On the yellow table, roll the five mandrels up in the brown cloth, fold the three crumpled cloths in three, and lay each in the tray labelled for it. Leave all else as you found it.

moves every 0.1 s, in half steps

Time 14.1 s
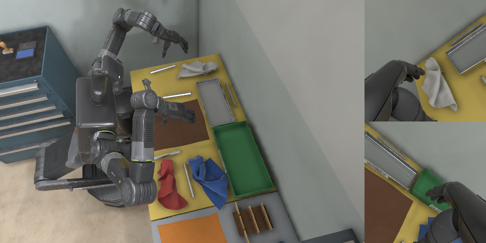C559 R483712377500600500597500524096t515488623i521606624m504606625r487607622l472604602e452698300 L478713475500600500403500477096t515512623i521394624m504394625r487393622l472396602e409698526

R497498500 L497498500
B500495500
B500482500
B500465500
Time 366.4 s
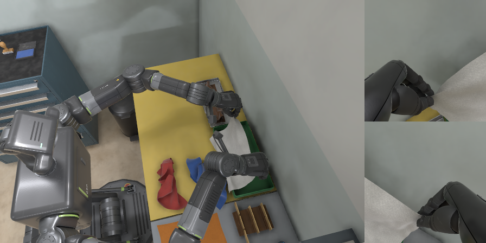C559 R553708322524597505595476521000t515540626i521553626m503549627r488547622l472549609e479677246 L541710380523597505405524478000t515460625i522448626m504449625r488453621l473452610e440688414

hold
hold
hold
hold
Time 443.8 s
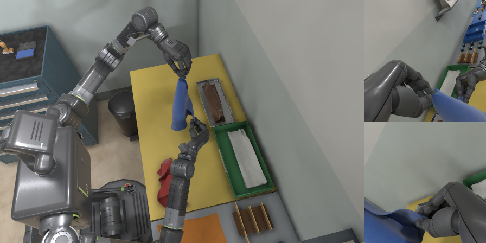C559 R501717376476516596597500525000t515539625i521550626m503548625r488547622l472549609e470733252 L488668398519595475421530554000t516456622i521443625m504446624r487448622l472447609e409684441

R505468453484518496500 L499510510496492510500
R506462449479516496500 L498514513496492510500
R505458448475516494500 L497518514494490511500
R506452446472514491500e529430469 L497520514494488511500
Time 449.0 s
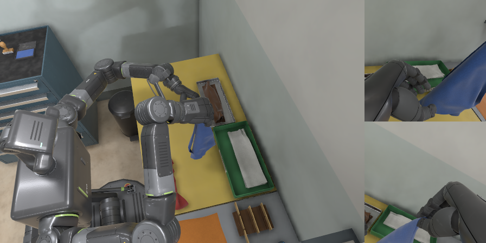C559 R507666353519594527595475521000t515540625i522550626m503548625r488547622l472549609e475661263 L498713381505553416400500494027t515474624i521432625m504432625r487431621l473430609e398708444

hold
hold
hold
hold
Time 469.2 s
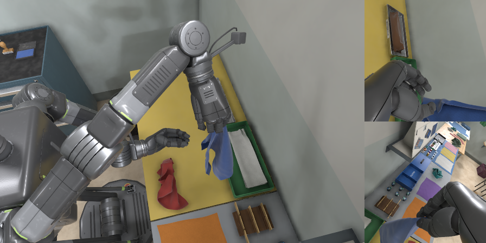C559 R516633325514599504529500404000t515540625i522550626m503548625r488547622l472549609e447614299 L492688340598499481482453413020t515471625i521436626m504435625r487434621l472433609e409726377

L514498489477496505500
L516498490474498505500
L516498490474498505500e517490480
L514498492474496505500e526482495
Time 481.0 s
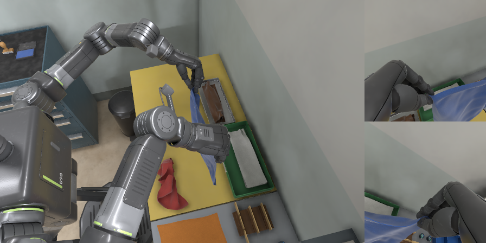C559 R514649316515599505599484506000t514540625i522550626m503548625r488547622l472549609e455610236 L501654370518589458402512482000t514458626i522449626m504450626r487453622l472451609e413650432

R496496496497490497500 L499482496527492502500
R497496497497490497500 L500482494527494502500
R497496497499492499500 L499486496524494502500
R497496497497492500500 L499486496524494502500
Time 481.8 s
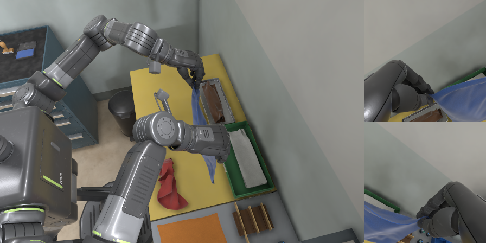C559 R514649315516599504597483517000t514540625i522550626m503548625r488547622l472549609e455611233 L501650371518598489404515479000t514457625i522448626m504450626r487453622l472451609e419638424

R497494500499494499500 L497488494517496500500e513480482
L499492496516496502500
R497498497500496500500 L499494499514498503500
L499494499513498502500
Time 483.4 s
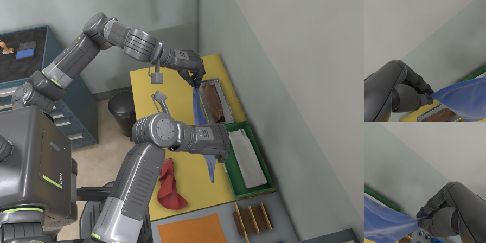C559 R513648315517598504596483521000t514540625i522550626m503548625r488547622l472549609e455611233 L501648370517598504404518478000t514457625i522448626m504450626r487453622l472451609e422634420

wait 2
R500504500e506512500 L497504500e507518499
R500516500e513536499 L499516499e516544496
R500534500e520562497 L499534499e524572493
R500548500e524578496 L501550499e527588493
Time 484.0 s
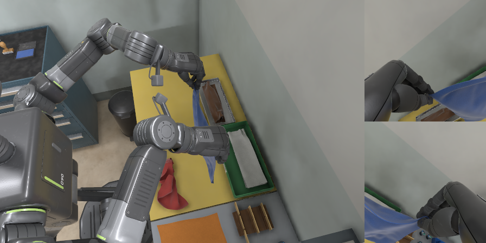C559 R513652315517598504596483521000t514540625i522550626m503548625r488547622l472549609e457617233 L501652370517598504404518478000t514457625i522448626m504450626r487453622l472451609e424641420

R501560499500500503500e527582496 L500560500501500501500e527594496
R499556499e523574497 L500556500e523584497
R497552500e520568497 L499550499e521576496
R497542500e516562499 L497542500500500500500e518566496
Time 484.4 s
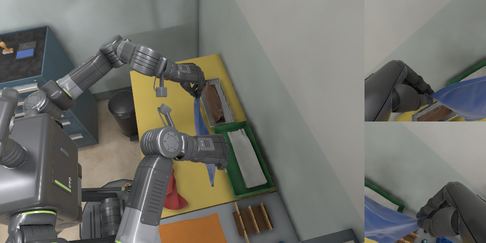C559 R514663315516599504596484521000t514540625i522550626m503548625r488547622l472549609e461631232 L502663371517599504404517478000t514457625i522448626m504450626r487453622l472451609e429658419

R497546500e518566499 L496546499e520570497
R499546499e518566499 L497548500e520572497
R497546500e520564500 L499546499e521570496
R500540500e517558500 L500540500e521564496
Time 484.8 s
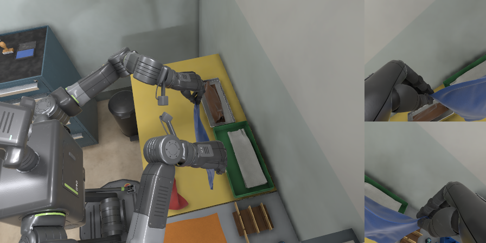C559 R514672315516599504596484521000t514540625i522550626m503548625r488547622l472549609e465644232 L502672370516599504404517478000t514457625i522448626m504450626r487453622l472451609e432671418

R497544500e520564500 L497542500e524570493
R496540499e521566502 L496542499e526570492
R494532500e521564502 L496534499e527566490
R494516500500500497500e518550504 L496518499e527552487
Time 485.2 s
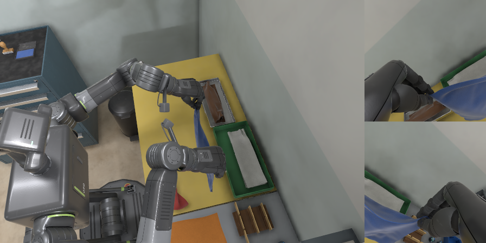C559 R514680315516599504596484521000t514540625i522550626m503548625r488547622l472549609e468656232 L502679370517599504404517478000t514457625i522448626m504450626r487453622l472451609e437684417

R494502500e511530503 L493502499e520532486
hold
hold
hold
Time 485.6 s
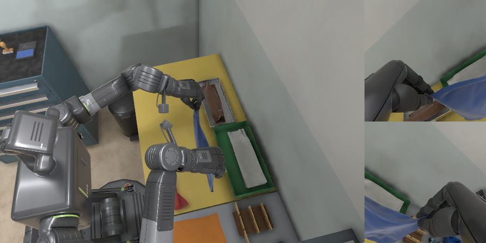C559 R513680315517598504596482521000t514540625i522550626m503548625r488547622l472549609e470659232 L501680370517599504404517478000t514457625i522448626m504450626r487453622l472451609e439688415

hold
hold
R503500500 L504498501
R506500497 L507498501e494494508
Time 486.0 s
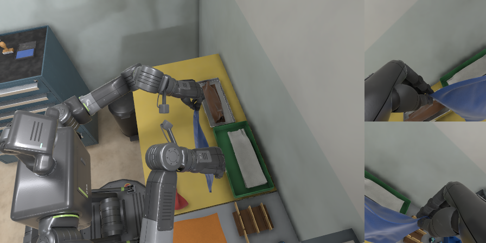C559 R514681315517598504596483521000t514540625i522550626m503548625r488547622l472549609e470659232 L502681370516599504404517478000t514457625i522448626m504450626r487453622l472451609e439688415

R511500497 L511498503e491488511
R517500497 L514500506e491488511
R520498497 L517498506499500499500e496492504
R520500497 L517498506
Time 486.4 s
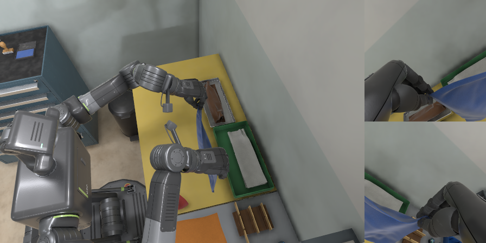C559 R517681315517599504596483521000t514540625i522550626m503548625r488547622l472549609e470660233 L505681371516599504404517478000t514457625i522448626m504450626r487453622l472451609e438685416

R516498499 L514498506
R510500499 L510500504
R504498499
L500498500
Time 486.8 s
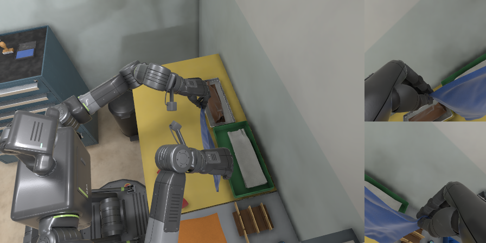C559 R520681314517599504596483521000t514540625i522550626m503548625r488547622l472549609e470660233 L507681372517599503404517478000t514457625i522448626m504450626r487453622l472451609e438685416

hold
hold
hold
hold
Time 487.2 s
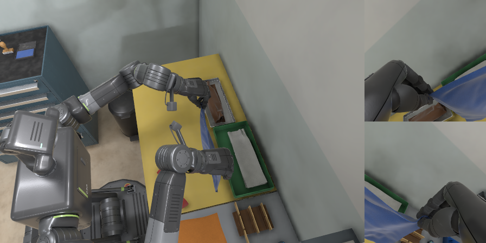C559 R520681314517598504596483521000t514540625i522550626m503548625r488547622l472549609e470660233 L507681372517599503404517478000t514457625i522448626m504450626r487453622l472451609e439685416

hold
hold
hold
hold
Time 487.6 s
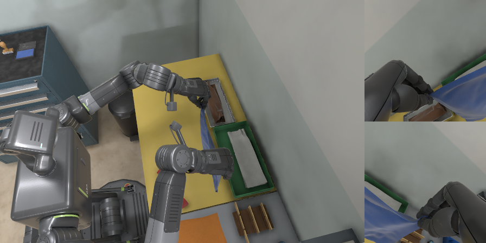C559 R520681314517598504596483521000t514540625i522550626m503548625r488547622l472549609e470660233 L507681372517598503404517478000t514457625i522448626m504450626r487453622l472451609e439685416

hold
hold
R500502500 L500502500
R503506503 L503506500
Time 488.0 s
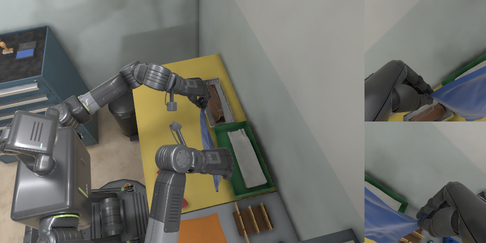C559 R520681314517598504596483521000t514540625i522550626m503548625r488547622l472549609e471661233 L507681372517598503404517478000t514457625i522448626m504450626r487453622l472451609e439685416

R506510503 L506508503
R508510503 L507510504
R508510503 L508512503
R510512504 L508514503501502499500
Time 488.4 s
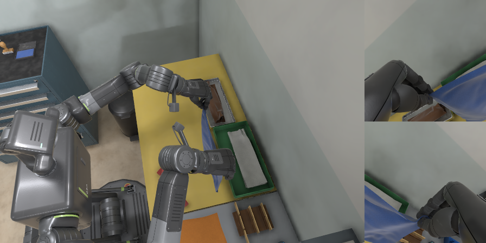C559 R522684315517599504596483521000t514540625i522550626m503548625r488547622l472549609e471662233 L509683373517599503404517478000t514457625i522448626m504450626r487453622l472451609e439687416

R511514503 L513514504
R514516503 L514514506
R518514504 L517516506
R520514506 L518516504
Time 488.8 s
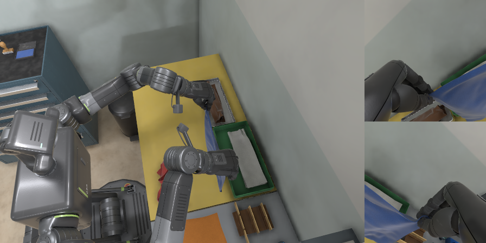C559 R525687316517599504596483521000t514540625i522550626m503548625r488547622l472549609e472663234 L512687374517598504404518479000t514457625i522448626m504450626r487453622l472451609e439689416

R523514506 L521514504
R523514506 L523512506
R525512506 L525512506
R525510506 L527512507
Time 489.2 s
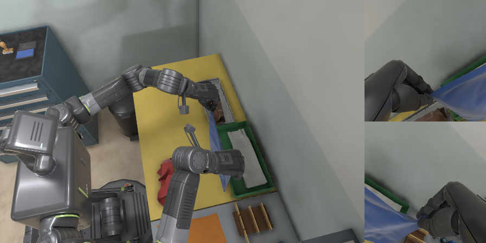C559 R530690317517599504596483521000t514540625i522550626m503548625r488547622l472549609e473665236 L517690375517598504404518479000t514457625i522448626m504450626r487453622l472451609e439690416

R527510507 L528510506
R527508507 L527508507
R527508507 L527506507
R527508507 L527508507
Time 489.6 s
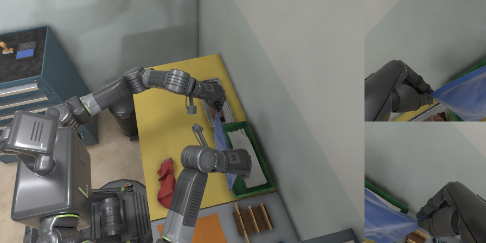C559 R535692318517599504596483521000t514540625i522550626m503548625r488547622l472549609e475667239 L523692376517598504404518479000t514457625i522448626m504450626r487453622l472451609e441691414

R527508507500498497500 L528508506501500499500
R528506506501498496500 L527506507501500496500
R528506506501500496500 L527504507
R527506507503500494500 L527506507500498494500
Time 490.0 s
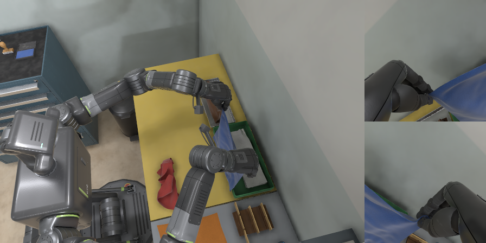C559 R541694320518598504596481522000t514540625i522550626m503548625r488547622l472549609e476668241 L528693377519598504404519479000t514457625i522448626m504450626r487453622l472451609e442691412

R527506507 L528506506501500496500
R527506507501500496500 L527506507501500496500
R528506506 L527506507501500496500
R527506507501500496500 L527506507
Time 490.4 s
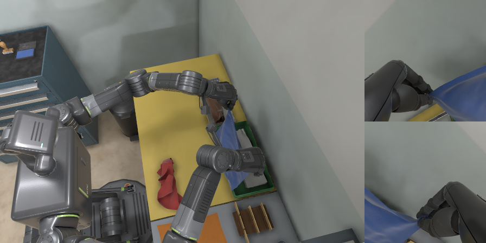C559 R547695321520598505595479522000t514540625i522550626m503548625r488547622l472549609e477670244 L534695379521598505405521479000t514457625i522448626m504450626r487453622l472451609e443692410

R527506507 L527506507501500496500
R527506507501500496500 L527506507501500496500
R528506506 L527506507501500496500
R527506507500500494500 L528506506
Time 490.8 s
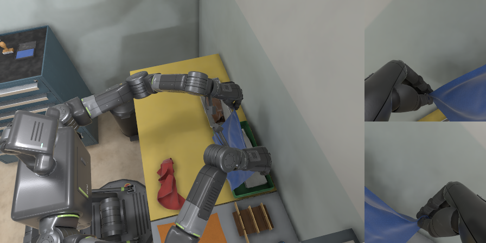C559 R553697323522597506595477521000t514540625i522550626m503548625r488547622l472549609e478671248 L540697380523597505405523479000t514457625i522448626m504450626r487453622l472451609e444692408

R527506507 L527504507501500496500
R525504506 L525504506
R523504506500500497500 L523502506501500496500
R521502504501500496500 L521502504500500497500
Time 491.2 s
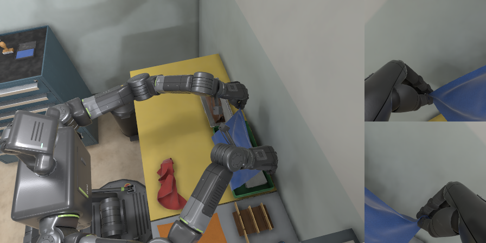C559 R558698324524597505595476522000t514540625i522550626m503548625r488547622l472549609e478672251 L545698381524597506405525479000t514457625i522448626m504450626r487453622l472451609e446692405

R520502506 L518500504
R517500506 L517502503500500497500
R514500506500500497500 L516500504
R511500503 L513500504501500496500
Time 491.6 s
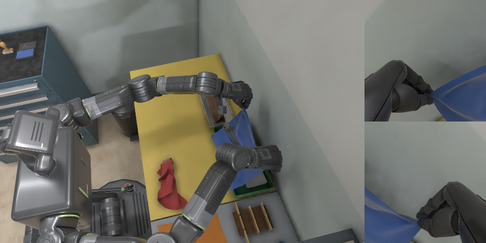C559 R562699325526596506594474521000t514540625i522550626m503548625r488547622l472549609e479673254 L550699382526596506406526480000t514457625i522448626m504450626r487453622l472451609e447691402

R510500501500500497500 L511498503
R508498500 L507500501
R504498501
L500498500
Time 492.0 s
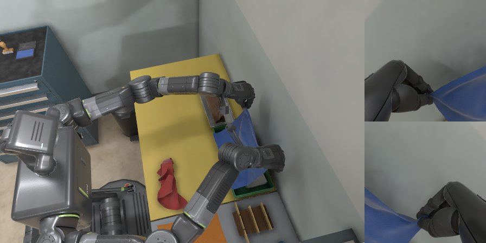C559 R564699325527596506594473521000t514540625i522550626m503548625r488547622l472549609e479674256 L552699383527596506406528480000t514457625i522449626m504450626r487453622l472451609e448691401

hold
hold
hold
hold
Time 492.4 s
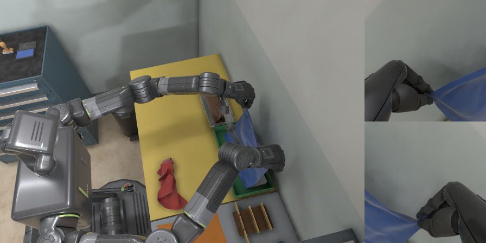C559 R564699325527596506594473521000t514540625i522550626m503548625r488547622l472549609e479674256 L552699383527596506406528480000t514457625i522449626m504450626r487453622l472451609e448691401

hold
hold
hold
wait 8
R501500501501500499500 L501498501
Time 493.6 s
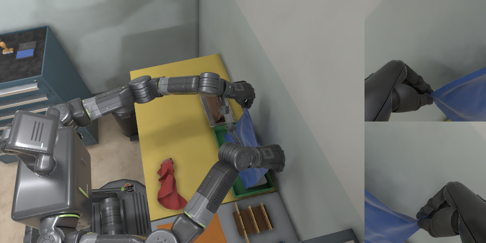C559 R564699325527596506594473521000t514540625i522550626m503548625r488547622l472549609e479674256 L552699383527596506406528480000t514457625i522449626m504450626r487453622l472451609e448691401

R506502500 L506498503499500499500
R510504501500502497500 L508496503
R510506501501502496500 L507498504500498497500
R506512503 L506502503
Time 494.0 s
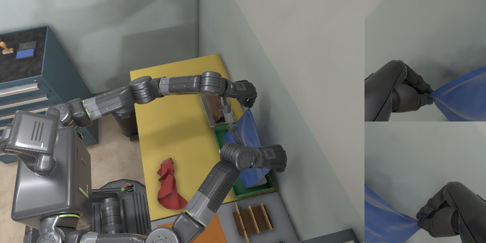C559 R567701326528596507593471520000t514540625i522550626m503548625r488547622l472549609e479674257 L554699384528596506407529479000t514457626i522449626m504450626r487453622l472451609e448691400

R504516501 L504508501500500497500
R503520500500500497500 L503516500500500497500e500506503
R503526500 L501524501
R500530500 L501530501
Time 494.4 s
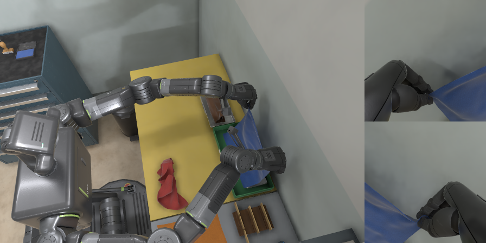C559 R568706326530595507593470520000t514540625i522550626m503548625r488547622l472549609e480677257 L555703384529595506407530479000t514457626i522449626m504450626r487453622l472451609e448692401

R500530500 L500532500
R500530500 L499534499
R500530500 L497536500501500499500
R497528500 L497532500
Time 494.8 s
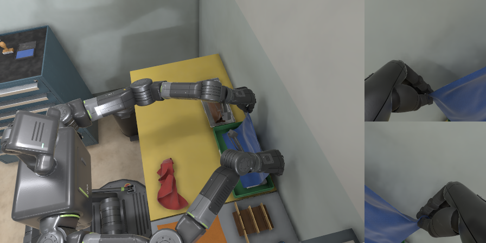C559 R568711326530595507593470520000t514540625i522550626m503548625r488547622l472549609e480680256 L555709384530595507407530479000t514457626i522449626m504450626r487453622l472451609e447696402

R494524500 L497528500
R492522497 L492522497
R487520496 L487520496499500501500
R483520494500500503500 L482520496
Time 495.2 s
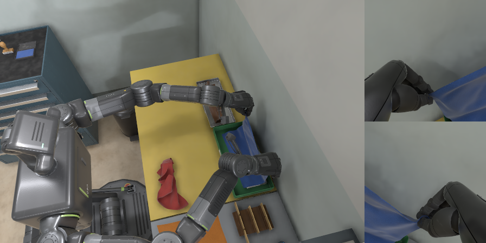C559 R567717326530595507593469520000t514540625i522550626m503548625r488547622l472549609e481682255 L554715384529595506407530479000t514457626i522449626m504450626r487453622l472451609e446700403

R479518496 L479518496499500504500
R475518494499500504500 L476518496
R473518493499500504500 L473518493499500504500
R473516493499500507500 L472516494499500504500
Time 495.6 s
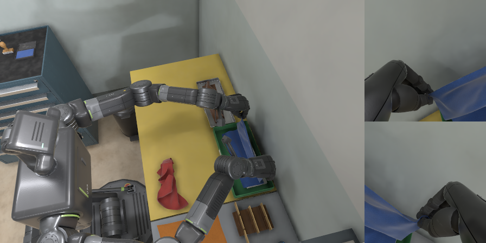C559 R563720325528596506594472520000t514540625i522550626m503548625r488547622l472549609e480683252 L550719383528596506407528479000t514457626i522449626m504450626r487453622l472451609e445703406

R472518494 L472516494499500507500
R472516494500500506500 L473516493499500507500
R475518494499500504500 L475518494
R477518494499500504500 L476518493499500504500
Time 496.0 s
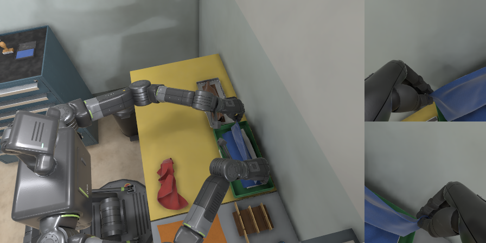C559 R558724324524597506595476521000t514540625i522550626m503548625r488547622l472549609e480684248 L545723382524597505406525478000t514457625i522448626m504450626r487453622l472451609e443706408

R477518494499500504500 L477518494500502506500e491508508
R477518494500500506500 L477518494499502507500e491506508
R477518494499498507500 L476518496e493506510
R476520496 L477518494499500504500
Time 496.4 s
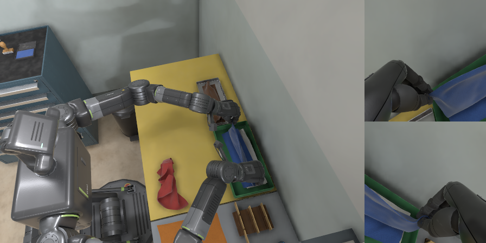C559 R554728323521598505595479521000t514540625i522550626m503548625r488547622l472549609e480685246 L541726381521598504405521479000t514457625i522448626m504450626r487453622l472451609e441707410

R477518494499500504500 L477518494499500504500
R477516494499500504500 L477518494499500507500
R477516494499500507500 L477518494
R477516497 L479514496499500504500
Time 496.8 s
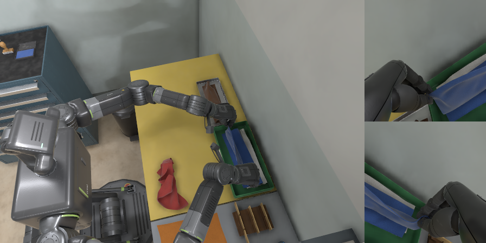C559 R550732322518598504596482521000t514540625i522550626m503548625r488547622l472549609e480686244 L537730379518598504404518479000t514457625i522448626m504450626r487453622l472451609e440709412

R479516496499500504500 L479516496499500504500
R482514496499500504500 L482514496499500504500
R484512496 L484512496500500506500
R487508496499500504500 L486508497
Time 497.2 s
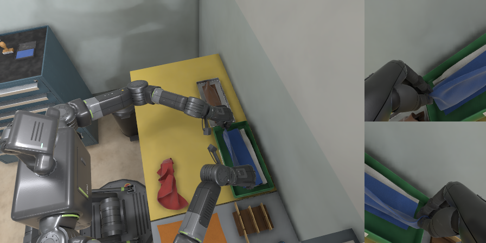C559 R546735321515599504597485521000t514540625i522550626m503548625r488547622l472549609e479687243 L534734379514599503403515478000t514457625i522448626m504450626r487453622l472451609e438711413

R489506497 L489506497500500503500
hold
hold
hold
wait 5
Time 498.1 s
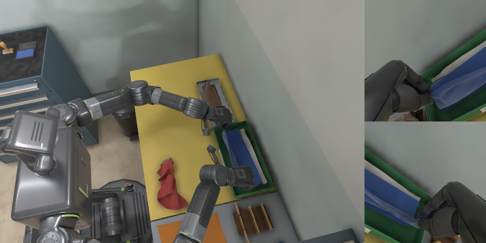C559 R545736321513599503597486522000t514540625i522550626m503548625r488547622l472549609e479688242 L533734379514599503403514478000t514457625i522448626m504450626r487453622l472451609e438712413

R494498500 L493498499
R492500500 L489500497
R490500499 L483502497
R492502497 L482504496
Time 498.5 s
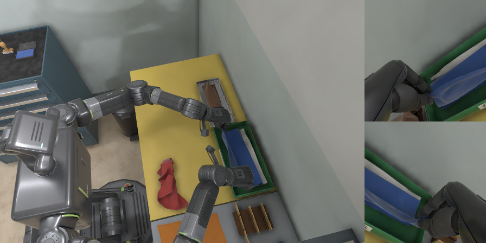C559 R545736321514599503597486522000t514540625i522550626m503548625r488547622l472549609e479688242 L531735378514599503403514478000t514457625i522448626m504450626r487453622l472451609e437712414

R492504497 L482504496
R494506497 L487506496
R499506499 L493508499
R504508501 L501510501
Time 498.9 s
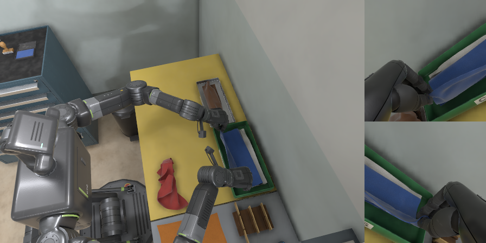C559 R544738320514599503597486522000t514540625i522550626m503548625r488547622l472549609e479688241 L529737378514599503403514478000t514457625i522448626m504450626r487453622l472451609e436714415

R510510504 L508512503
R516512504 L514512503
R520512506 L518514504499500501500
R524514504 L521514504
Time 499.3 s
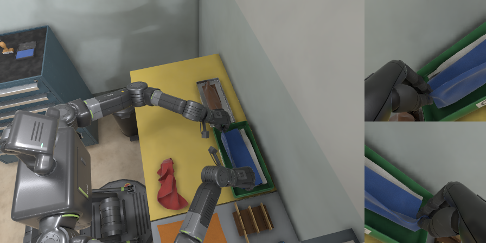C559 R547740322513599503597486522000t514540625i522550626m503548625r488547622l472549609e480690244 L532740378513599503403513478000t514457625i522448626m504450626r487453622l472451609e437715414

R525512506500500503500 L523514506
R525512506 L523512506
R524510507 L523512506500500500500
R523512506 L523512506
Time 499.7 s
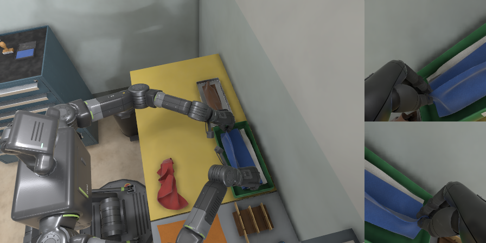C559 R552743323512599503597488522000t514541625i522550626m503548625r488547622l472549609e480691248 L536742379512599502403513478000t514457625i522448626m504450626r487453622l472451609e438715411

R521510504 L521512504501500501500
R521510504 L521510504
R520510506500500500500 L520510503
R521510504 L520510506
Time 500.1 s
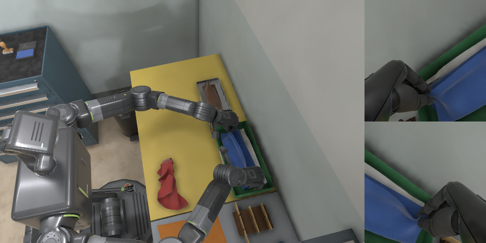C559 R557746324512599503597488522000t514541625i522550626m503548625r488547622l472549609e481693252 L541745381512599503403512478000t514457625i522448626m504450626r487453622l472451609e441714408

R521508504 L518510504499500501500
R521508504499500501500 L520508506
R518508504 L517508506
R517506506 L516506504
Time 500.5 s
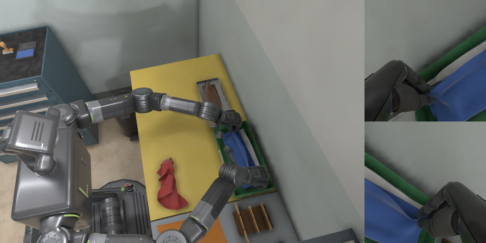C559 R561748325510599502597489522000t514541625i522550626m503548625r488547622l472549609e481694257 L545748382510599502403511478000t514457625i522448626m504450626r487453622l472451609e443714404

R514506503 L513506504
R511504503 L511504503
R510502501 L510504501
R507500501 L507502501
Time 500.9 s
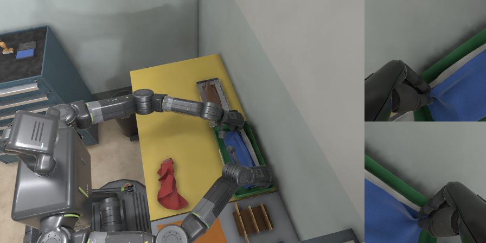C559 R564749325511599502597489522000t514541625i522550626m503548625r488547622l472549609e481696260 L548749382511599502403511478000t514457625i522448626m504450626r487453622l472451609e444714402

hold
hold
hold
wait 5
R499500499499500504500 L500498500499500504500
